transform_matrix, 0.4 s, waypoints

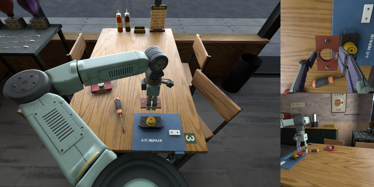R 614 -52 84, 1 0 -100, -100 2 -1, 57. Base. Head 0 50. Camera 233 0 598, 64 0 -77, 0 -100 0
matrix: -0.015 -1.000 0.008 0.614 -1.000 0.015 0.000 -0.052 0.000 -0.008 -1.000 0.084; gripper: 0.057
base: 0.000 0.000 0.000
head: 0.001 0.872

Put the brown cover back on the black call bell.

matrix: -0.015 -1.000 0.000 0.541 -1.000 0.015 -0.001 -0.050 0.001 0.000 -1.000 0.080; gripper: 0.051
